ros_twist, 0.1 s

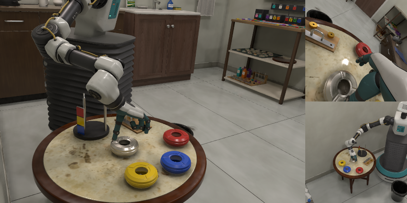R 446 -510 575, 2 2 -100, 63 77 3, 96, tips 15 -12 123, 24 106 124, 6 106 126, -10 40 66, -22 39 59. Base. Camera 755 -1259 1030, -28 88 -38, 94 33 6

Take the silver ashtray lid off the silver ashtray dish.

twist: {linear: {x: -0.019, y: -0.016, z: 0.000}, angular: {x: -0.02, y: -0.01, z: 0.03}}
gripper: {position: 0.096}
thumb: {thumb_x: 0.000, thumb_y: 0.000, thumb_z: 0.000}
index: {index_x: 0.000, index_y: 0.000, index_z: 0.000}
middle: {middle_x: 0.000, middle_y: 0.000, middle_z: 0.000}
ring: {ring_x: 0.000, ring_y: 0.000, ring_z: 0.000}
little: {little_x: 0.000, little_y: 0.000, little_z: 0.000}
cmd_vel: {linear: {x: 0.000, y: 0.000}, angular: {z: 0.00}}
